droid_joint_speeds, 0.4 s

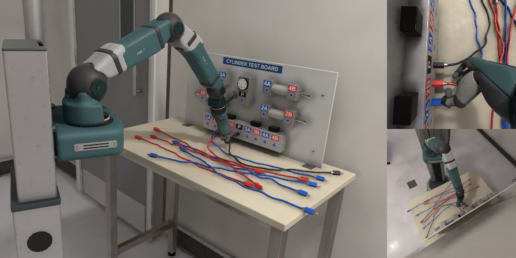R joints -22 57 81 26 130, 678 262 892, 39 65 -66, -7 -69 -72, 18, tips 17 24 106, 17 72 107, 6 43 73. Torso joints 705. Base. Camera -114 -1030 1396, 42 85 -31, 90 -43 5

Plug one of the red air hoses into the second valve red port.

[0.04, -0.21, 0.28, -0.05, -0.01, 0.80, 0.000, 0.003, 0.000, 0.001, -0.005, 0.003, 0.000, 0.000, 0.000, 0.000, 0.000, 0.000, 0.000]
